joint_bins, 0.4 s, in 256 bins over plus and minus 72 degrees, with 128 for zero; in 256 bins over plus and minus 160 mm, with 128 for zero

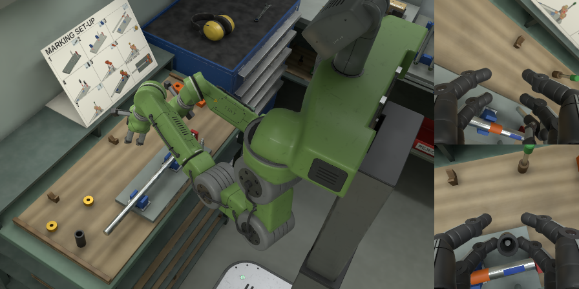R joints -16 -16 51 83 129 113 -104, 548 -129 145, 45 -12 -88, -20 -98 3, 36, tips 18 -26 147, 18 26 146, -18 20 148, -18 -18 146. L joints -19 -11 76 46 148 105 -71, 588 16 182, 38 -16 -91, 47 -82 33, 38, tips 19 27 146, 18 -27 147, -18 -27 146, -18 27 146. Torso joints 813. Base. Camera -72 826 1315, 27 -60 -75, -86 -50 10

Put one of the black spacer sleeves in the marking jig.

128 129 115 126 137 110 140 74 128 128 128 128 128 128 128 128 128 128 128 128 128 128 128 128 128 128 128 76 128 128 128 128 128 128 128 128 128 128 128 128 128 128 128 128
